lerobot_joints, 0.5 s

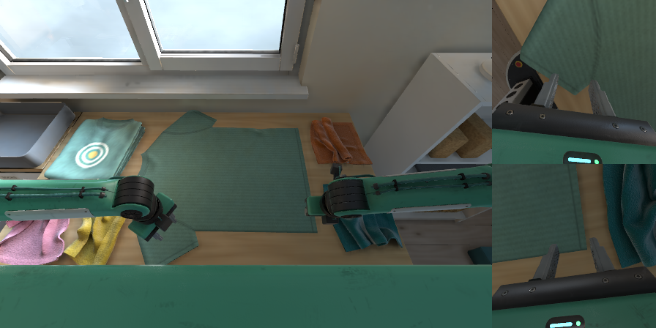R joints 73 56 -111 137 42 -75 92, 380 -219 852, 25 -1 -97, 0 -100 0, 49. L joints 65 61 -102 138 56 -77 142, 331 237 849, 1 0 -100, 86 -51 1, 49. Torso joints 680. Base. Head 0 54. Camera 127 0 1461, 58 0 -81, 0 -100 0
{"right_j1.pos": 72.8, "right_j2.pos": 56.1, "right_j3.pos": -110.8, "right_j4.pos": 137.5, "right_j5.pos": 41.6, "right_j6.pos": -75.0, "right_j7.pos": 91.9, "right_grip.pos": 45, "left_j1.pos": 65.1, "left_j2.pos": 61.2, "left_j3.pos": -101.7, "left_j4.pos": 138.1, "left_j5.pos": 55.6, "left_j6.pos": -77.4, "left_j7.pos": 141.5, "left_grip.pos": 44, "t1.pos": 680.4, "forward.pos": 0.0, "left.pos": 0.0, "turn_left.pos": 0.0, "pan.pos": 0.0, "tilt.pos": 54.3}

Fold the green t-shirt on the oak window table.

{"right_j1.pos": 65.7, "right_j2.pos": 55.1, "right_j3.pos": -113.8, "right_j4.pos": 138.8, "right_j5.pos": 26.9, "right_j6.pos": -76.6, "right_j7.pos": 98.2, "right_grip.pos": 38, "left_j1.pos": 58.4, "left_j2.pos": 60.4, "left_j3.pos": -102.2, "left_j4.pos": 138.9, "left_j5.pos": 48.3, "left_j6.pos": -77.5, "left_j7.pos": 163.6, "left_grip.pos": 38, "t1.pos": 680.8, "forward.pos": 0.0, "left.pos": 0.2, "turn_left.pos": 0.0, "pan.pos": -0.1, "tilt.pos": 54.3}
